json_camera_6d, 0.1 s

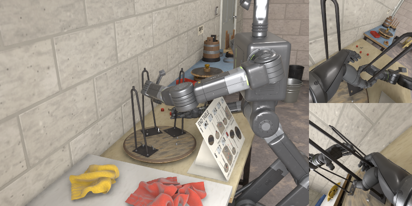R 119 58 1694, -67 26 -69, -74 -27 62, 40, tips 15 11 123, 21 70 124, 4 61 121, -13 67 122, -28 88 108. L 86 -18 1663, 76 43 50, 44 23 -87, 85, tips 15 3 125, 21 -97 125, 4 -97 125, -13 -97 122, -28 -98 106. Base. Camera 818, -4 -93 -37
{"right": {"position": [0.119, 0.058, 1.694], "rotation": [0.024, -0.927, -0.375, -0.742, -0.268, 0.615], "gripper": 0.040, "thumb": [0.015, 0.011, 0.123], "index": [0.021, 0.070, 0.124], "middle": [0.004, 0.061, 0.121], "ring": [-0.013, 0.067, 0.122], "little": [-0.028, 0.088, 0.108]}, "left": {"position": [0.086, -0.018, 1.663], "rotation": [0.486, -0.874, 0.014, 0.440, 0.230, -0.868], "gripper": 0.085, "thumb": [0.015, 0.003, 0.125], "index": [0.021, -0.097, 0.125], "middle": [0.004, -0.097, 0.125], "ring": [-0.013, -0.097, 0.122], "little": [-0.028, -0.098, 0.106]}, "base": [0.000, 0.000, 0.000]}

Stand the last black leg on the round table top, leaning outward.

{"right": {"position": [0.119, 0.059, 1.694], "rotation": [0.020, -0.927, -0.376, -0.742, -0.266, 0.616], "gripper": 0.071, "thumb": [0.015, -0.003, 0.124], "index": [0.021, 0.091, 0.125], "middle": [0.004, 0.084, 0.125], "ring": [-0.013, 0.089, 0.122], "little": [-0.027, 0.096, 0.106]}, "left": {"position": [0.086, -0.018, 1.664], "rotation": [0.485, -0.874, 0.014, 0.440, 0.230, -0.868], "gripper": 0.085, "thumb": [0.015, 0.003, 0.125], "index": [0.021, -0.096, 0.125], "middle": [0.004, -0.096, 0.125], "ring": [-0.012, -0.098, 0.122], "little": [-0.028, -0.098, 0.106]}, "base": [0.000, 0.000, 0.000]}
